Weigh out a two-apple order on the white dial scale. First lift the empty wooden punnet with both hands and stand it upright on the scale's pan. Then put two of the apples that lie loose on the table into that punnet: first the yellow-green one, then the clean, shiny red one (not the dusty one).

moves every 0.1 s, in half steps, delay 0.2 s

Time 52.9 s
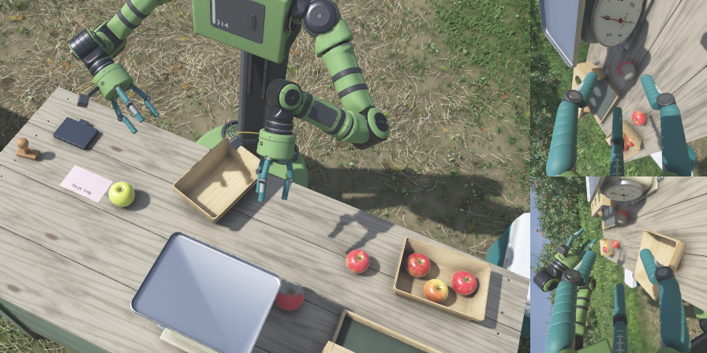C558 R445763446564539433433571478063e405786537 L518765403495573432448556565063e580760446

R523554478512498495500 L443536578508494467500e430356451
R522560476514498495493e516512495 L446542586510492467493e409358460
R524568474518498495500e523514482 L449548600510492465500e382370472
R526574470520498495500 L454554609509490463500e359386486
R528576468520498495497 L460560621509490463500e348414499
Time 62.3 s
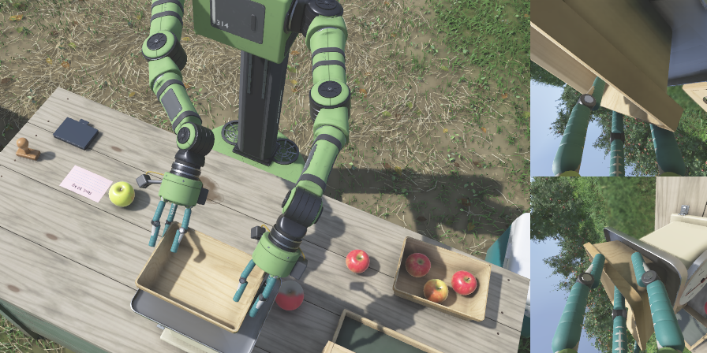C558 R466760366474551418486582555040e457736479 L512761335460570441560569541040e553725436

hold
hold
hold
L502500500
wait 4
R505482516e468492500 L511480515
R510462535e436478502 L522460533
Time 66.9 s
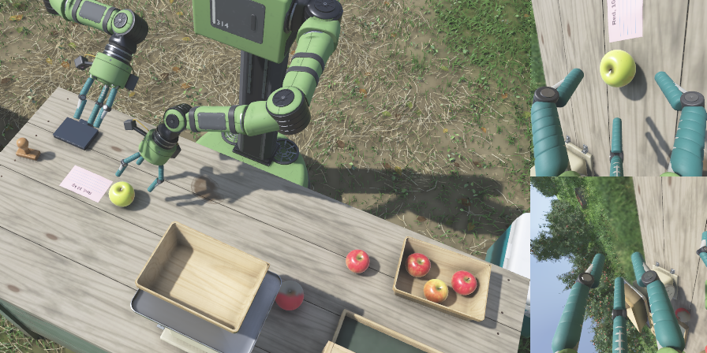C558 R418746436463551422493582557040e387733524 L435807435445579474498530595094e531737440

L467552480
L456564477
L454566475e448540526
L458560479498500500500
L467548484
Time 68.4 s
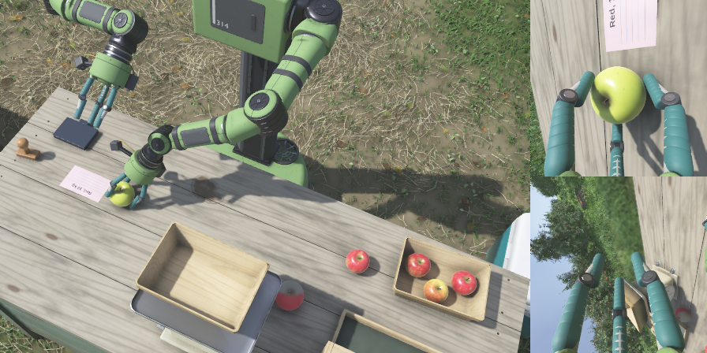C558 R418746436463551422493582557040e387733524 L424823430445579473498531595066e519747446

L500502500500500500494
hold
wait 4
L500480500
L502458498
L515426485500496500500
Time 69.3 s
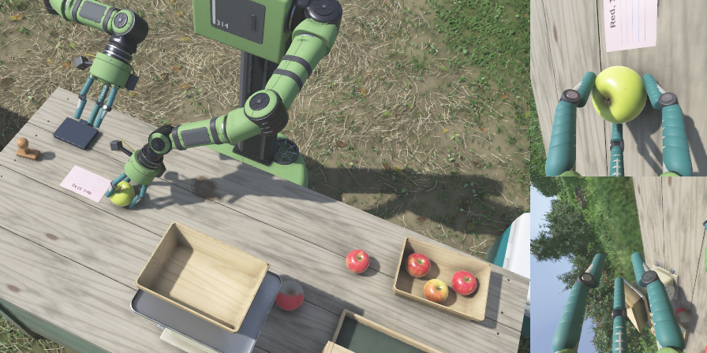C558 R418746436463551422493582557040e387733524 L424823430445579473498531595066e519747446

L532406470500494500500
L551394452500490500500
L566390439500486500500e568422467
L573390431502484500500
L575390429502482500500
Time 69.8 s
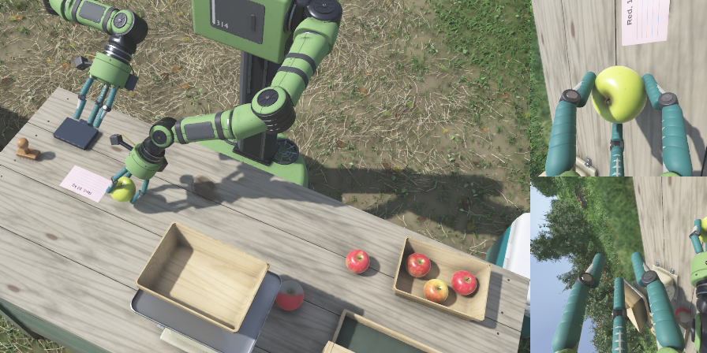C558 R418746436463551422493582557040e387733524 L429808425446579471495531595066e527737441

L575388429502480498500
L573386431500480498500
L568382433500478498500
L564378433500478500500
L560376434500478500500e547434507
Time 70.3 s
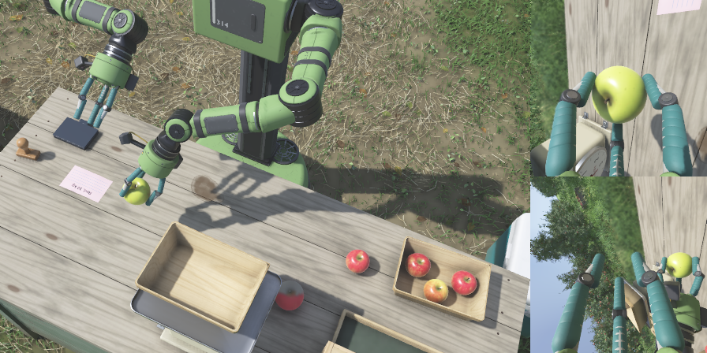C558 R418746435463551422493582557040e387733524 L443787411450579465483530594066e540723438

L558374434500478500500
L555374432500478500500
L551374432502476500500
L553378426502476500500
L555384420500474498500
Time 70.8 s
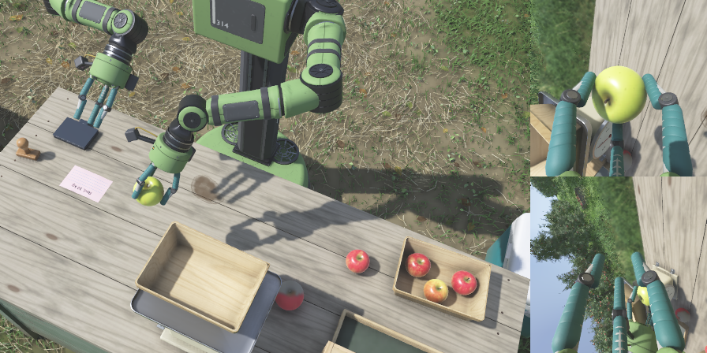C558 R418746436463551422493582557040e387733524 L455763398456579458469530590066e548712439

L560398410500474498500
L565414399500472498500
L570442389500474500500
L576468382500474500500
L576496384500476500500
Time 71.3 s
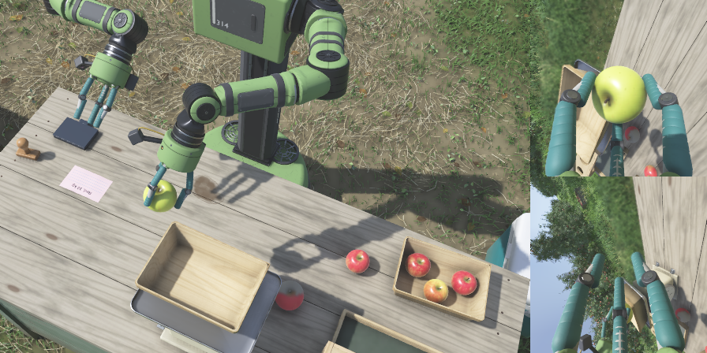C558 R418746436463551422493582557040e387733524 L466743382464580452455530584066e547706441

L571514393500478500500
L558522416498484500500
R500500500 L544520437498488500500
L528514464
L513506481
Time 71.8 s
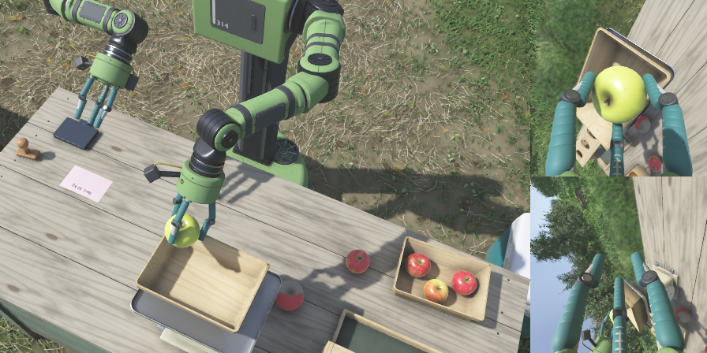C558 R418746435463551422493582557040e387733524 L479743361471581448443529577066e543711440

hold
hold
hold
hold
L498522494500498500500
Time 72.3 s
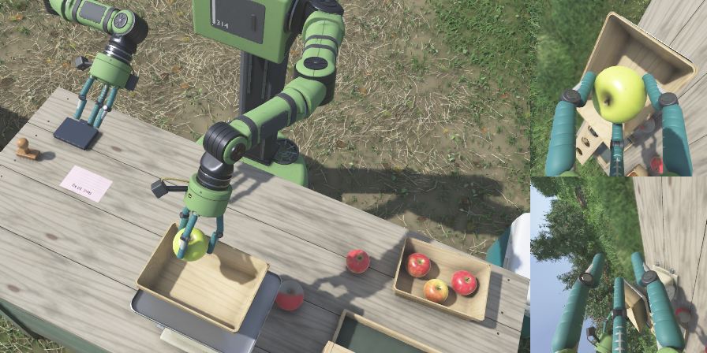C558 R418746435463551422493582557040e387733523 L481744358472580447442530576066e542712440

L495544488
L491572481
L488586477
L488588477498500500500
L488578479
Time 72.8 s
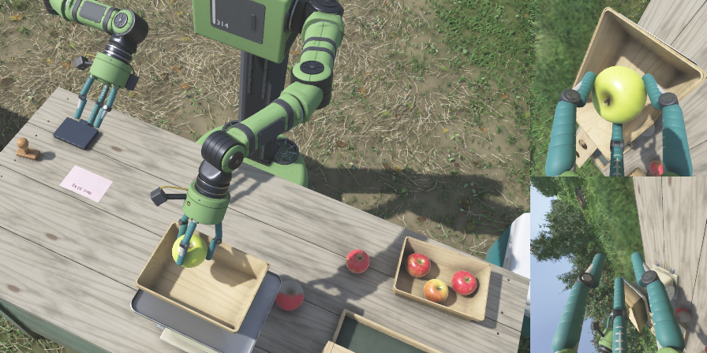C558 R418746435463551422493582557040e387733523 L480753356473580447441530575066e540716439

L491562485
L493546488500500500515
L496528494
hold
hold
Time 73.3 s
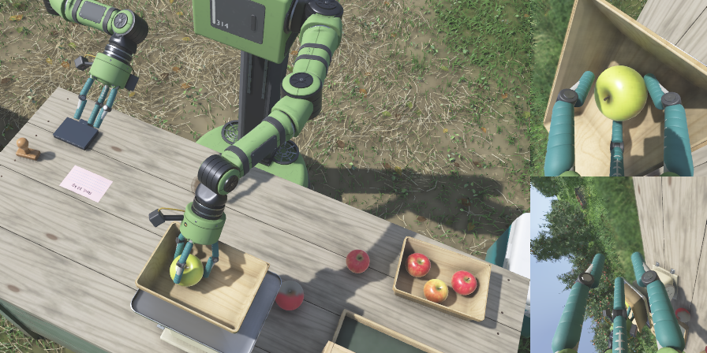C558 R418746435463551422493582557040e387733523 L478765352473580447441530575081e536723439

hold
hold
hold
hold
hold
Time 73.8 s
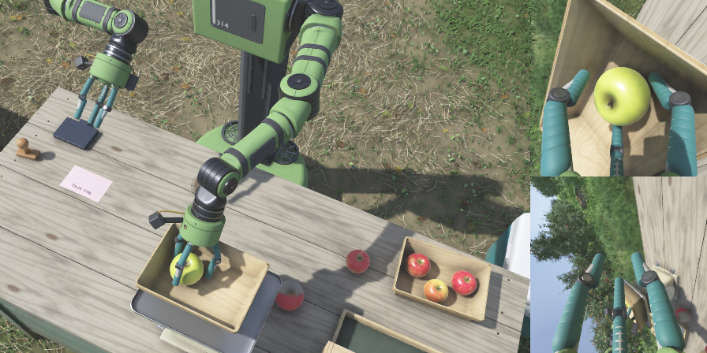C558 R418746435463551422493582557040e387733524 L478765352473580447441530575081e536723439

L502474506
L507446512
L512408521
L520388531
L537394544500498500500
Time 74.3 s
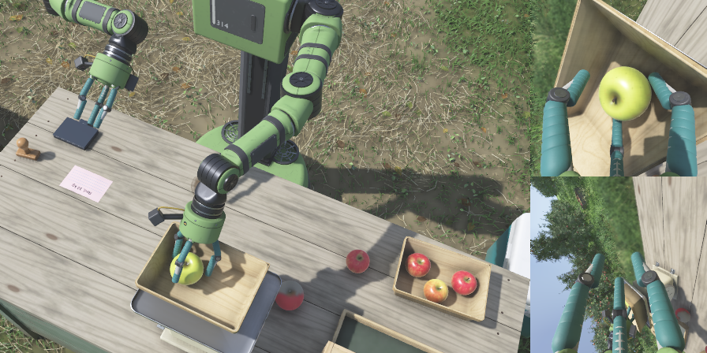C558 R418746435463551422493582557040e387733524 L479759353473580447441530575081e538720439

L560416554500494500506e603434507
L589452566500490500500
L613484574502486500500
L628512577502484500500
L634532577502482500500
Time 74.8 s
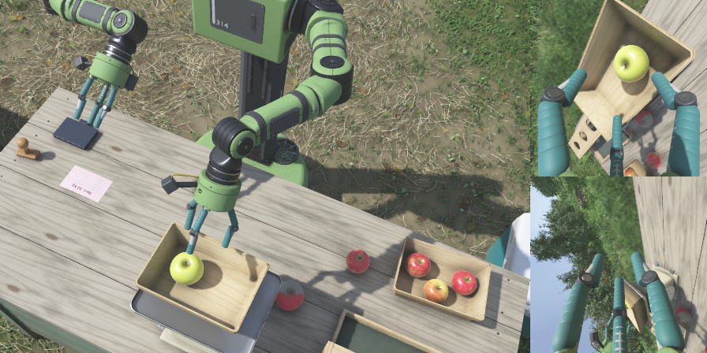C558 R418746435463551422494582557040e387733524 L491744363475580445438531572087e557708440

L633548573502480500500
L631560567502480500500
L631570561504478500500
L630578555504478500500
L628586549504478500500
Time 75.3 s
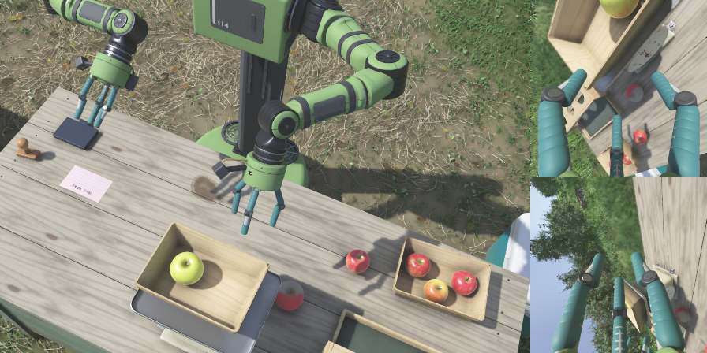C558 R418746435463551422493582557040e387733524 L516752377482580443429530564087e585711447

L625590545502478500500
L623594542502478498500
L621596540502478498500
L619598536502478500500
L619598536502478500500
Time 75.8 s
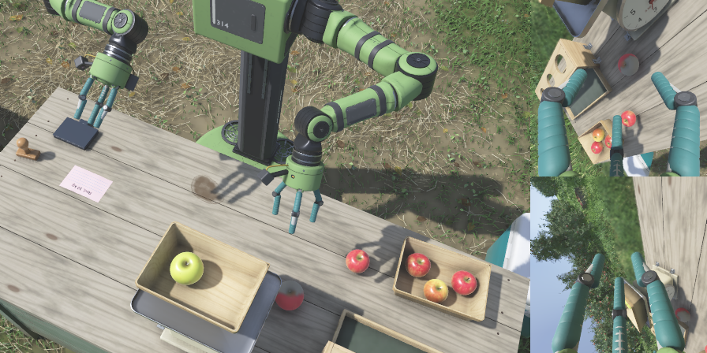C558 R418746435463551422493582557040e387733524 L540769385491581441421530553087e604722456

L619598534502478500500
L619600534502478500500
L619600534502478500500
L617600532502480500500
L610594530502482500500
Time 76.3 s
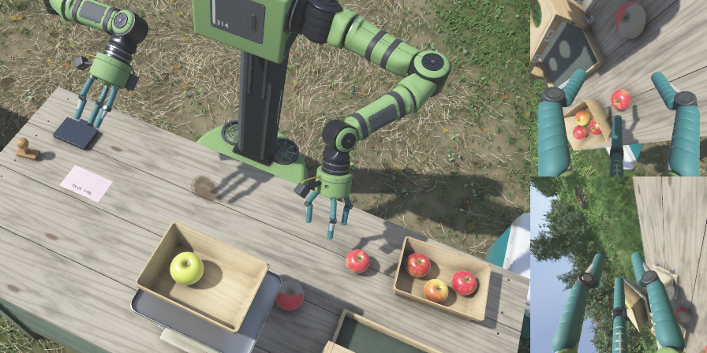C558 R418746435463551422493582557040e387733524 L563788392499581442414529542087e617732469

L602588527502482498500
L583574518500486498500
L561558512500490498500
L536536505500494500500
hold
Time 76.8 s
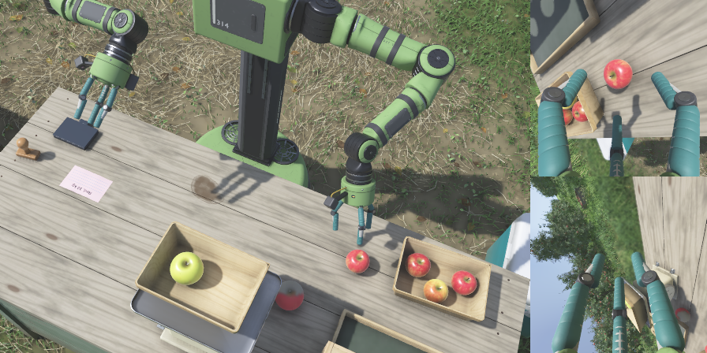C558 R418746436463551422493582557040e387733524 L581804396506581442410529532087e622736479

hold
hold
hold
L501516488
L502532478
L503552462
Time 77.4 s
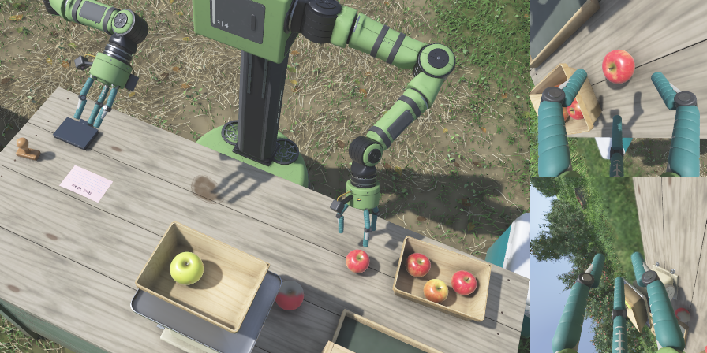C558 R418746436463551422493582557040e387733524 L584807397506582443409529531087e622736480

L505566454
L505568452
L505562458
L504550466
L502536476
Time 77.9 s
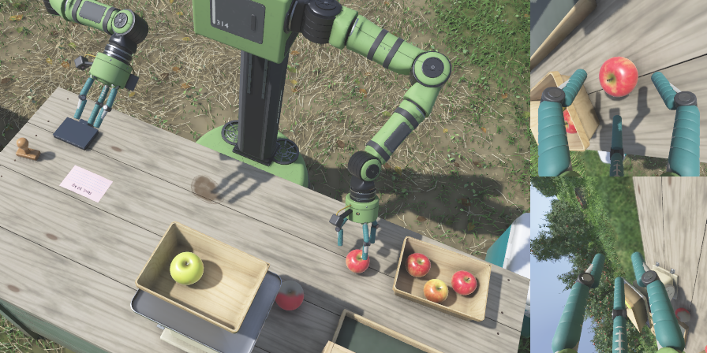C558 R418746435463551422493582557040e387733524 L584817389507582443409529531087e617736470

L501522486
hold
hold
L500500498500500500468
hold
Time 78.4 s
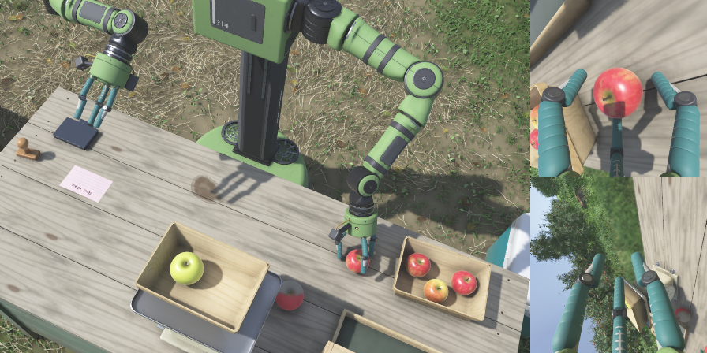C558 R418746435463551422493582557040e387733524 L585823385506582443409529531087e614737466

hold
hold
hold
hold
L502502502502500500493
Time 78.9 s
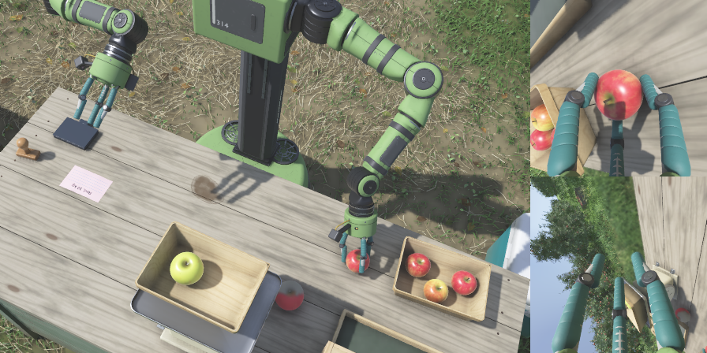C558 R418746436463551422493582557040e387733524 L585823385506582443409529531060e614737465

L502502502502500500504
hold
hold
L500502500500500500500
hold
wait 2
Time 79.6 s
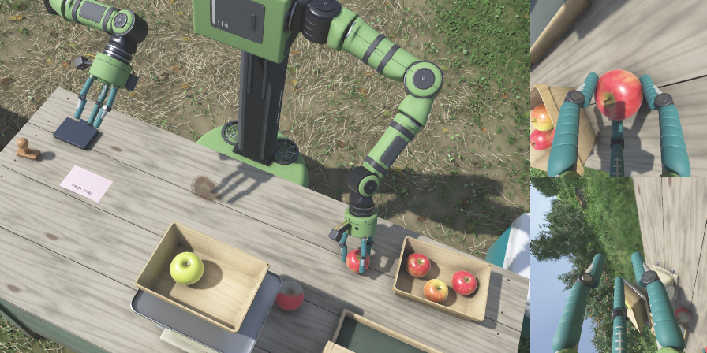C558 R418746436463551422493582557040e387733524 L585823385506582443410529531060e614737466

hold
L500478500
L498452498
L479414489500504500500
L457390485500508500500
L432376477498512500500
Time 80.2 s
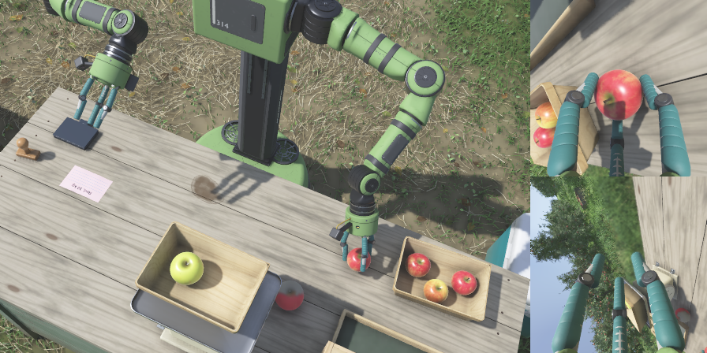C558 R418746435463551422493582557040e387733524 L584817385506582443410529532060e615736467

L416374472498514500500
L406376468498516500500
L399378467500518500500
L397378467500520500500
L398378469498520500500
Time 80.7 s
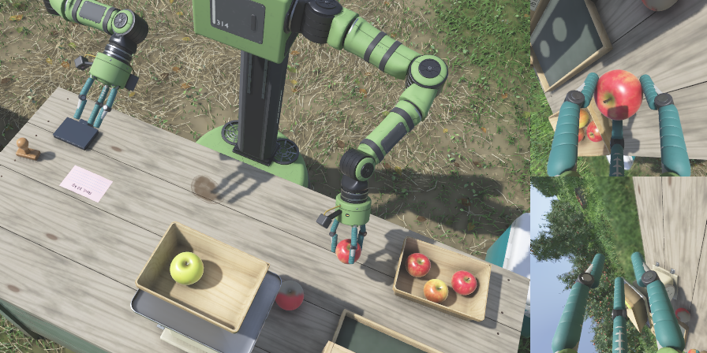C558 R418746435463551422493582557040e387733523 L569794380501581442413529539060e613732465

L398376469498520500500
L400376469498518500500
L399376467498518500500
L397378467498518500500
L395380465498520500500
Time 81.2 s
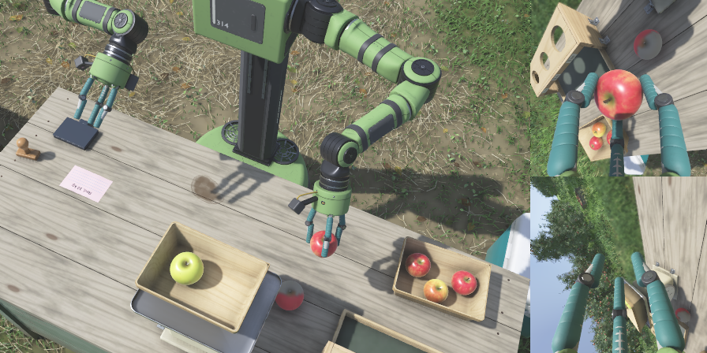C558 R418746435463551422493582557040e387733523 L550770374494581442418529550060e604725455

L393384463498520500500e417444454
L389390458498520502500e405442455
L382400452498520502500
L376418445498522500500
L369440437496522500500
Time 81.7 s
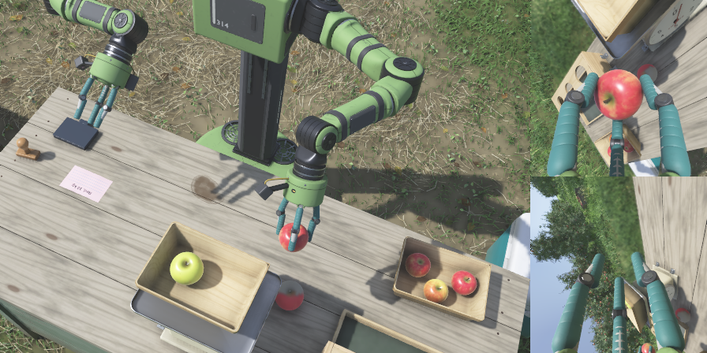C558 R418746436463551422493582557040e387733523 L529749366486581443425529560060e587715446

L371470433496522500500
L381496430496520502500
L404514441498516502500
L431520453498512500500
L460518471498506500500
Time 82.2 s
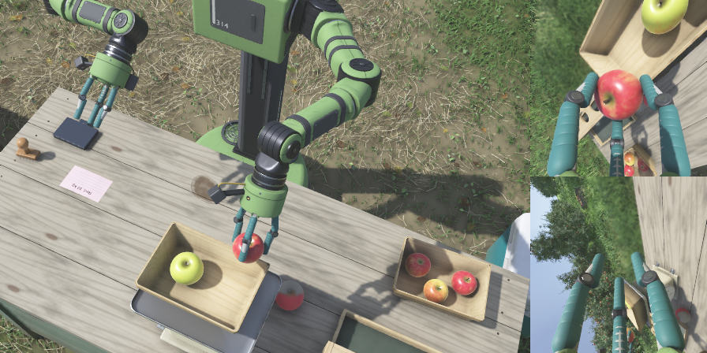C558 R418746435463551422494582557040e387733523 L506742354477580445435530570060e560712439

hold
hold
hold
L500500500
hold
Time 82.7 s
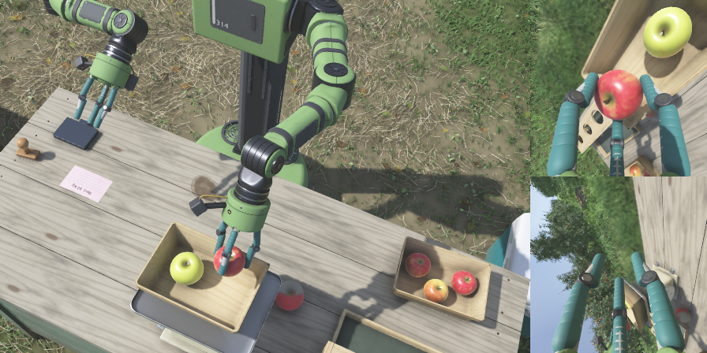C558 R418746435463551422493582557040e387733523 L501744350476580445436530571060e552714438

L498504500
L496522494
L493544488
L488570479498502500500
L488584475
L488588475
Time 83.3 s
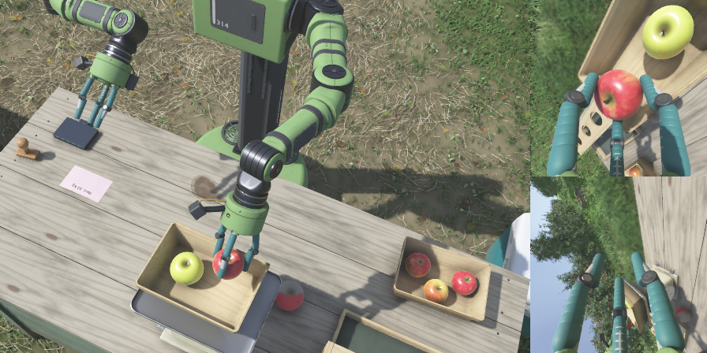C558 R418746436463551422493582557040e387733523 L500749349476580445437530571060e551716438

L490578477
L493562482
L495546488500500500514
L497528492
hold
